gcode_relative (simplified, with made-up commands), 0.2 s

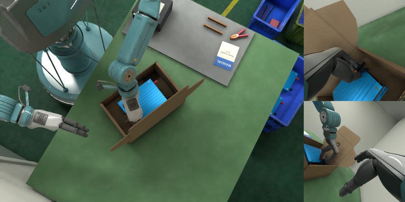R 423 -259 193, 53 22 -82, 75 33 58, 96, tips 15 -12 123, 21 105 124, 4 106 126. L 523 -87 77, 0 0 -100, -90 44 0, 14, tips 16 -30 124, 21 -59 125, 4 -60 125. Base. Camera 729 -216 1408, -14 16 -98, 75 66 0

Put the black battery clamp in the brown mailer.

T2 G91 G1 X0.0 Y0.0 Z0.0 A0.0 B0.0 C0.0 S15.9
T2 M100 (thumb) -1.0 5.1 1.0
T2 M100 (index) 0.8 -4.3 1.1
T2 M100 (middle) 0.0 -2.0 1.0
